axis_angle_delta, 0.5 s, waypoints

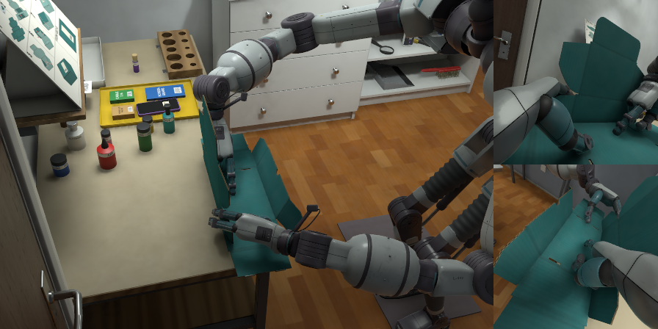R 778 -147 807, -1 -22 -98, 9 97 -22, 0, tips 45 101 108, 38 180 116, 7 50 80. L 796 106 834, 26 -81 -53, -90 -1 -43, 86, tips 32 -8 154, 30 -116 154, 6 -114 154. Base. Camera 1042 1091 1913, -20 -73 -66, -97 25 2

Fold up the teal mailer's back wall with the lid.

right position: -0.1 -0.2 0.3; rotation: -0.99 0.11 -0.02 3.6; thumb: -0.1 0.0 0.1; index: 0.2 -1.3 1.4; middle: 0.0 0.0 0.0
left position: 0.2 -0.4 -1.2; rotation: 0.55 -0.72 0.42 0.9; gripper: 9.8; thumb: -2.5 1.5 -0.3; index: -0.1 0.3 0.0; middle: 0.0 0.0 0.0
base: 0.0 0.0 0.0
